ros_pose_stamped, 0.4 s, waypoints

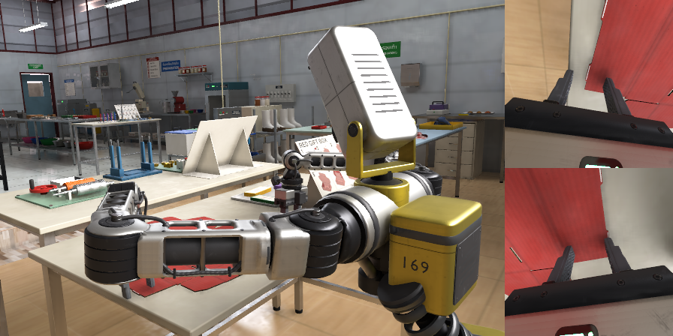R 456 -240 18, 0 7 -100, 0 -100 -7, 50. L 458 303 18, 0 -7 -100, 0 -100 7, 50. Base. Camera -320 743 432, 68 -71 -18, -73 -68 -3
right_pose: {position: {x: 0.4562, y: -0.2402, z: 0.0181}, orientation: {x: -0.999, y: 0.001, z: 0.001, w: 0.035}}
right_gripper: {position: 0.0500}
left_pose: {position: {x: 0.4584, y: 0.3026, z: 0.0183}, orientation: {x: 0.999, y: 0.000, z: -0.001, w: 0.037}}
left_gripper: {position: 0.0500}
base: {forward: 0.0000, left: 0.0000, turn_left: 0.000}

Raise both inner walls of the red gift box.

right_pose: {position: {x: 0.4686, y: -0.2430, z: 0.0198}, orientation: {x: -0.999, y: 0.001, z: 0.001, w: 0.035}}
left_pose: {position: {x: 0.4712, y: 0.2992, z: 0.0208}, orientation: {x: 0.999, y: 0.001, z: 0.000, w: 0.036}}
